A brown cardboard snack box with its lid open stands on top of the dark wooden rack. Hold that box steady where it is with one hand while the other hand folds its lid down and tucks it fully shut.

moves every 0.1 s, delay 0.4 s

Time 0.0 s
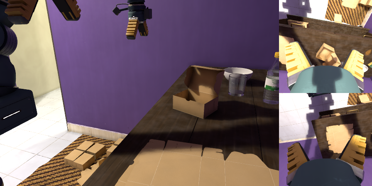C520 R459500357500600500540500592087e380430335 L498521474500600500540500592087e422437464

hold
R500502500 L500502500
R500506500e500506500 L500506500e500506500
R500513500e500514500 L500513500e500514500
R500519500e500520500 L500519500e500520500
R500523500e501521500 L500523500e501521500
R500527500e502521500 L500527500e502522500
R500524500e501521500 L500524500e501521500
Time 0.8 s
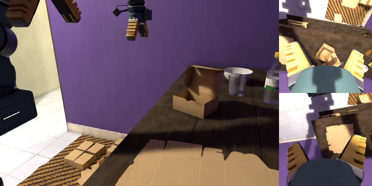C520 R459502357500600500540500592087e380430335 L498523474500600500540500592087e422438464

R500521500e500521500 L500521500e500521500
R500520500e500521500 L500520500e500521500
R500520500e500521500 L500520500e500521500
R500521500e500521500 L500521500e500521500
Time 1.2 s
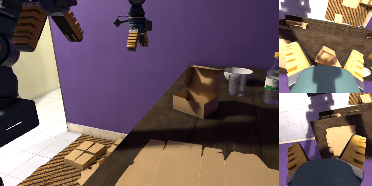C520 R459514357500600500540500592087e381441335 L498535474500600500540500592087e423449464

R500520500e500521500 L500520500e500521500
R500521500e500521500 L500521500e500521500
R500520500e500521500 L500520500e500521500
R500520500e500520500 L500520500e500520500
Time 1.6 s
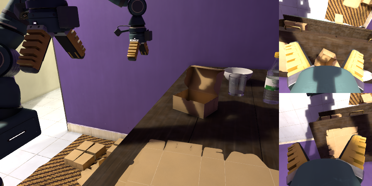C520 R459523357500600500540500592087e381450335 L498543474500600500540500592087e422458464

R500519500e500520500 L500519500e500520500
R500521500e500521500 L500521500e500521500
R500519500e500521500 L500519500e499521500
R500515500e498520500 L500515500e498519500
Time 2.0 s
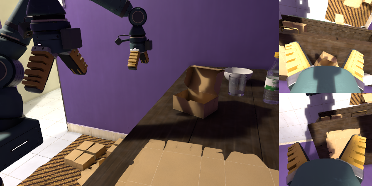C520 R459531357500600500540500592087e381457335 L498551474500600500540500592087e422465464

R500508500e498514500 L500508500e498513500
hold
hold
hold
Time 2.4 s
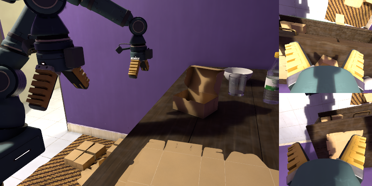C520 R459539357500600500540500592087e381466335 L498560474500600500540500592087e422474464

hold
hold
R504503506501505498497 L505500501500504498495
R510506515502511495488 L513499502499509496481
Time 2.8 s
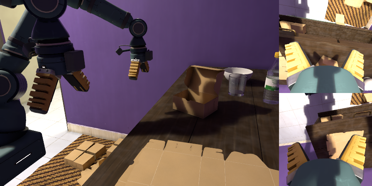C520 R459540357500600500540500592087e380470335 L498561474500600500540500592087e422477464

R519510529504519490500 L523497503499516493500
R525513539507526487479 L531494505499522490467
R528514544510530486500 L534491505500525488500
R528513545512531486489 L534489505501525488483
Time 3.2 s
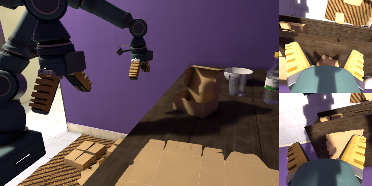C520 R460541359502600501545498589087e380470335 L500560474502600500544499590087e422478464

R528512545513530486500 L533487505503525488500
R528512545515529487490 L532486505503524487483
R528512545517528487500 L532485505504524487500
R528512545518527487489 L532485505505524487483
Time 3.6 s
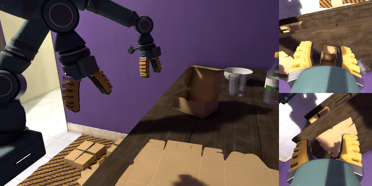C520 R470546376522597508573478565063e384470343 L513557476516599496570491571051e426480465

R529512546520527488500 L532484505506524486500
R528512545522526489491 L532485505507523486485
R528512545524525489500 L533484504509523486500
R529513544525524489500 L532485504509522486500
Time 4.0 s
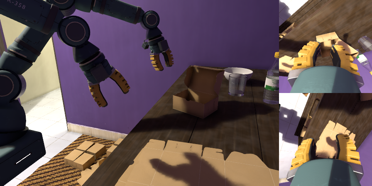C520 R482552395544589516586454522045e389473356 L527551479532595493587473541023e430484468

R529514545526523490500 L533486505510522485500
R529514545527521490500 L534488506511522485500
R529514544528519491500 L534491505512521485500
R530516543530518491500 L535493504513520485500
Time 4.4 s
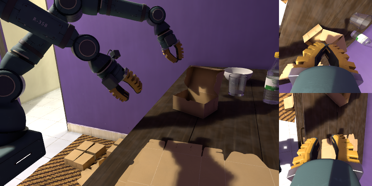C520 R493557415563575522577443473032e393479374 L541544481547588490588453505000e435490470

R530518541530516491500 L535499505513519485500
R529521540531514492500e527543514 L534504505514518484500
R527522533529512493500e533542500 L529510505513516485500
R525521524525509494500 L523513503512513488500
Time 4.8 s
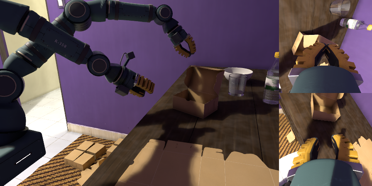C520 R505563434578556527556456430032e398492392 L555539484561578487572438469000e442498473

R518516514518506495500 L515512502509509491500
R511512508512504497500e517523492 L508508501505506494500
R505506503506501498500e510511492 L503504501502502497500
Re504504496
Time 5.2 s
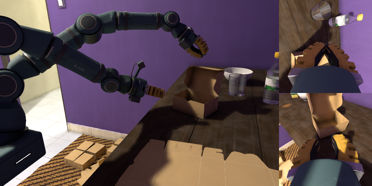C520 R517572450588535530537487408032e408510400 L569542486573567484547435441000e450511475

hold
hold
R504506502 L500503501
R509512504 L501507501
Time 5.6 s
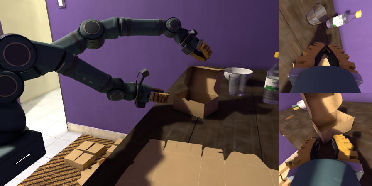C520 R521576453591527531533500405032e416520397 L572545487576563484538436433000e452516476

R514515505 L501511501
R517512506 L500512501
R518509505 L499512500
R517507505 L499511500
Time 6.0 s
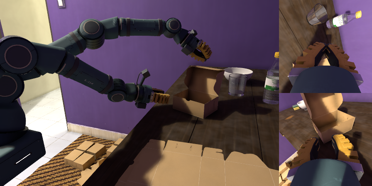C520 R522578454591527532533500406032e416521398 L572546487576563484538436433000e452516476

R515505504 L499510499
R511502504 L499507498
R508500502 L498503498
R506500502 L497501498
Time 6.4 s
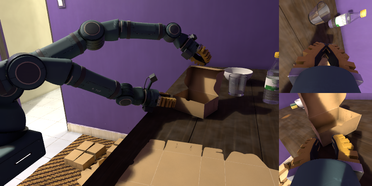C520 R530583457591528531533500406032e420537400 L572551487576563484538436433000e452518478

R504500501 L495498497
L493495493
L490494491501501500500
L488495488502502501500
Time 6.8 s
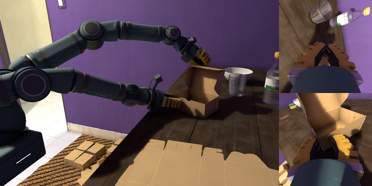C520 R534584458591527532533500406032e420545401 L571553487576563484538436433000e451517478

L487496486503502503500
L485497483504502506500
L483500480504502508500
R501500500 L481504480504503510500
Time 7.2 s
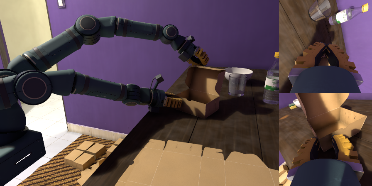C520 R534584458591527532533500406032e420546401 L568551483576563484538437432000e448512479

L480509479503503512500
L482511480502502514500
L485513483500500515500
L488515485499498516500
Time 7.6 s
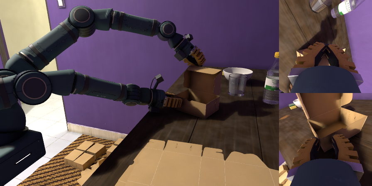C520 R534584458591527532533500406032e420546401 L561551476569570485541444428000e445504476

L491517489498498516500
L493518491498498516500
L494519493498498514500
R501500500 L495519493498499512500
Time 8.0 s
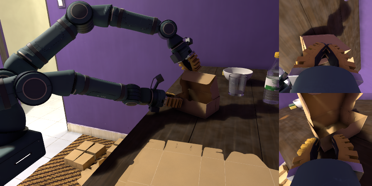C520 R534584458591527532533500406032e420546401 L554556468553583485551455427000e444500472

L496518495499500511500
L497518496499500509500
L498515497499500506500
L498513498499500505500
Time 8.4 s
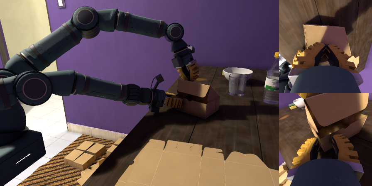C520 R535584458591527532533500406032e420546401 L551563464534592483562464430000e450505468

L499511499
L499509499
L499509499
L500508499
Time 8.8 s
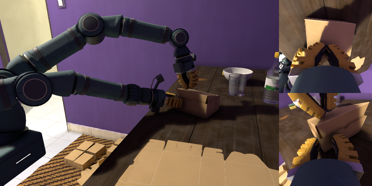C520 R535584458591527532533500406032e421547401 L550570462523596481565471430000e455511466

R501500501 L500507500
L500506500
R502500500 L500506500
L500506499
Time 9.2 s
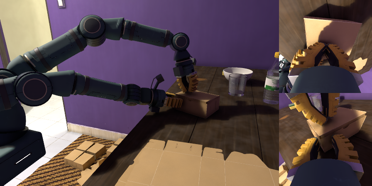C520 R535584458591527532533500406032e421547401 L549574461521596481566472430000e456513466

L500506500
R501500501500500500497 L500506500500500501500
hold
hold
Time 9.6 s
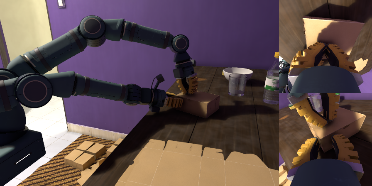C520 R535584458591527531533500405032e421548401 L549575461522596481566471430000e456513466

R501500500
hold
hold
R500500500 L499500500
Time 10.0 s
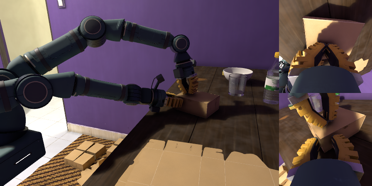C520 R535584458591527531532500405032e421549401 L550576461521596482566472430000e456514466

R499500500 L500493501500500500540
R494499498 L501481503500500500540
R489499496500500500540 L502470505500499500540
R481493493500500500540 L502468508500500500540
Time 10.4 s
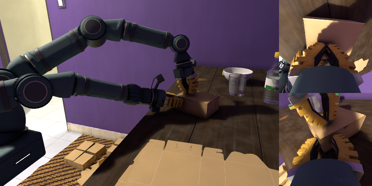C520 R535584458591527531532500405032e421548401 L549575461521596482566472430000e456514466

R473489491500500501540 L503469510500500500540
R468481491500500500540 L503469512499500500540
R466476490500500500540e491447482 L504467515500500500537
R470475491500500500523 L505471516500500500500
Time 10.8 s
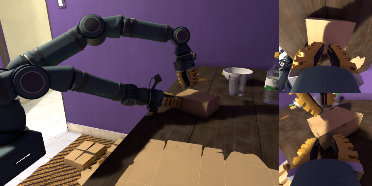C520 R532583457591527531532500405031e420542402 L550566463521596482567472431021e456512465

R480479493 L504478512
R485482495 L503483510e516531483
R490485496 L500490505e514525485
R493489497 Le506511493
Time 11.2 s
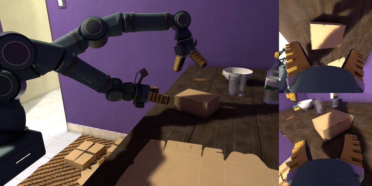C520 R518575452591527532533500405072e416519396 L551552469521596482566472431087e458514464

R496494499 L500500500
R498497499
hold
hold
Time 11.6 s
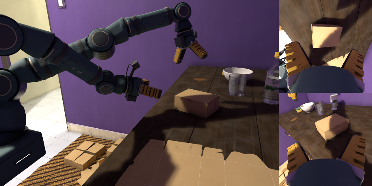C520 R512567450591527532533500406087e412507393 L552546472521596481566472431087e464524458

hold
hold
hold
hold
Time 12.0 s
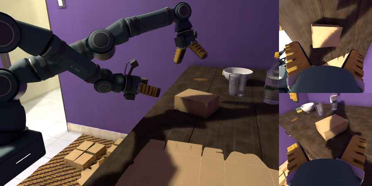C520 R511566450591527531533500405087e411506392 L552546472521596481566472431087e464525458

hold
hold
hold
hold
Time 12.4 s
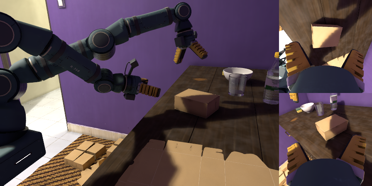C520 R511566450591527531533500405087e411506392 L552547472521596481566472431087e464525458

hold
hold
hold
hold
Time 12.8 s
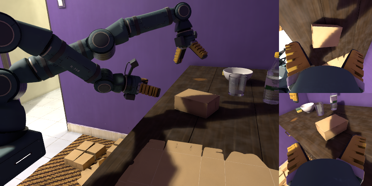C520 R511566450591527531533500405087e411506392 L552546472521596481566472431087e464525458

done
